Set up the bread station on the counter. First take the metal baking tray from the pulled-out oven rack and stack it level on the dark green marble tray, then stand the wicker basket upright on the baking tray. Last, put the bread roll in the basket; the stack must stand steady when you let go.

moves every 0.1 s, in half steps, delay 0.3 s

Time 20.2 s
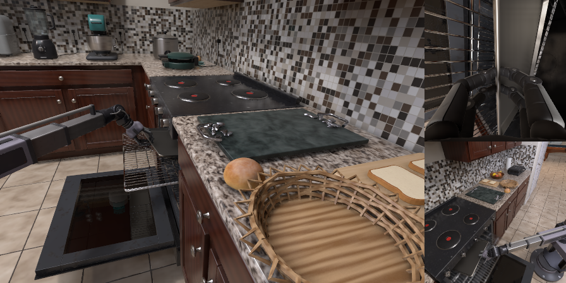C526 R417649546555577531567437538000t518499643i518513645m482513646r482497644e374601504

R497472500512500483500t500518489i500464476m500462475r500532477
R496470498512500483500
R497470497512500483500
R499470498510500481500t500517490i500462475m500461474r500532478
R497470497509500482500
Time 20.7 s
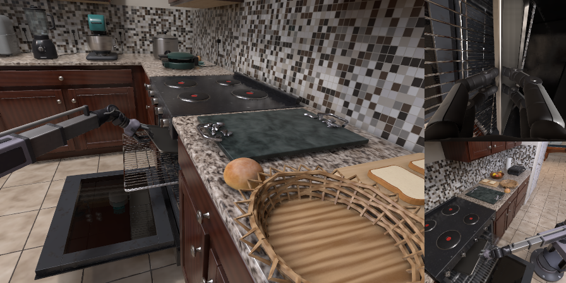C526 R417643546564567537559426533000t518500642i518514647m482515647r482497644e369601500

R484472487508502485500
R467474473507502486500
R447472458508504485500
R435470450510506484500t500516491i500462474m500461473r500531479
R430470444508508485500e424492446
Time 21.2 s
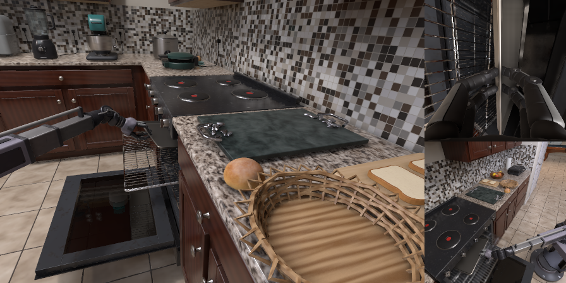C526 R415638545571558540551419528000t518500643i518514647m482515647r482497644e364602497

R429472442507508486500e425490448
R429476442507506489500e428490448
R429482442505506491500e431494448
R429484442504506492500t500515491i500462473m500461472e431494451
R427486441504508492500e431494451
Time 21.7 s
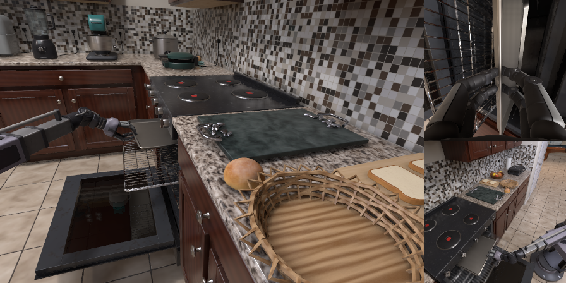C526 R398633531577550538545414522000t518500643i518514647m482515647r482497644e346602485

R430484444505506491500e434494451
R430482444505506491500e434494451
R430478441505506488500t500514492r500530480e432492450
R432476442505508488500e433492454
R445478455504506489500e447492464
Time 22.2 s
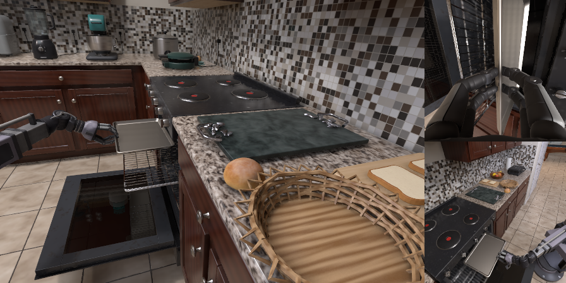C526 R380631517581547535544412518000t518500643i518514647m482515647r482497644e328602472

R458480465504504489500i500461472m500461471e460492474
R479486481e477494485
R492490494e492494496
R498490501e498494504
Rt500513493r500530481e500494503
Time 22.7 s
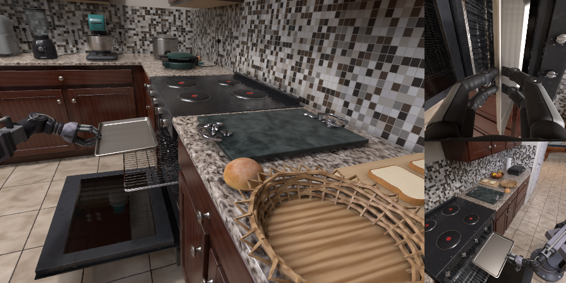C526 R366628505585543532540410515000t518500643i518514647m482514647r482497644e313602460

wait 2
R499488498e498494501
R499484498e498488501
R499476498e498482501
R500468500e498474501
R500462500t500512494i500461471m500460470r500529482e498468501
